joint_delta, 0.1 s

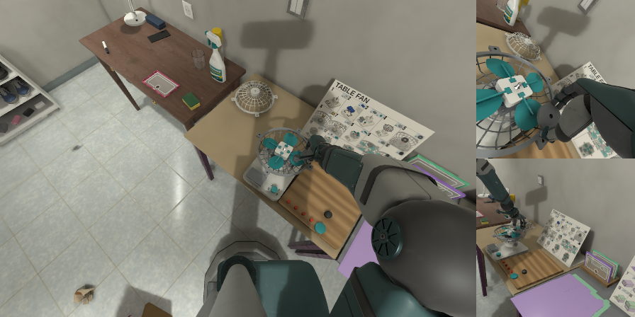R joints -73 38 107 -3 -2, 218 570 206, 3 1 -100, 26 96 2, 48, tips 15 12 124, 21 74 126, 4 75 125. Torso joints 715. Base. Head 90 65. Camera -60 234 884, 0 42 -91, 100 0 0

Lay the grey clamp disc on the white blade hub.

R449497472530501485t501510499i500493499m500497499 B500500500
